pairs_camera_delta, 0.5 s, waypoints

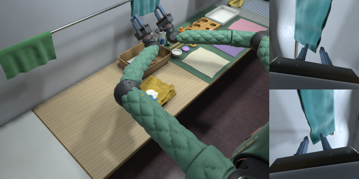R 141 -515 1457, -52 -85 -5, 46 -23 -86, 40. L -2 -417 1350, -55 -84 -6, -45 24 86, 40. Base. Camera 1027, 2 -70 -71

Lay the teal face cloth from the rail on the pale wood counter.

R: position x=-7 y=-7 z=-3 rotation rx=-0.6 ry=+0.2 rz=-0.2 | L: rotation rx=+0.4 ry=+0.4 rz=-0.4 | base forward=+0 left=+0 turn_left=+0.0
